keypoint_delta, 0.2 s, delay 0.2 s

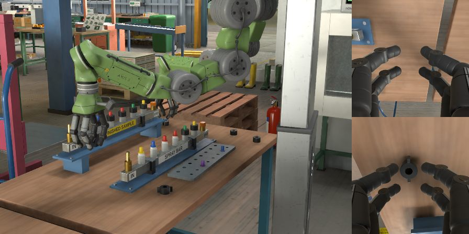R -48 581 2243, 0 100 0, 81 0 -59, 32, tips 18 -24 147, 18 24 147, -18 24 146, -18 -25 147. L -250 429 1331, 0 100 0, -50 0 -87, 28, tips 18 22 147, 18 -22 146, -18 -22 147, -18 22 147. Base. Camera 633, 0 26 97, 100 0 0

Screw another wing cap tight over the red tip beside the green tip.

R498504501494500504502501499t500500500i500500500m500500500r500499499 L499501501497499495502499503t500501500i500501500m500500499r500500499
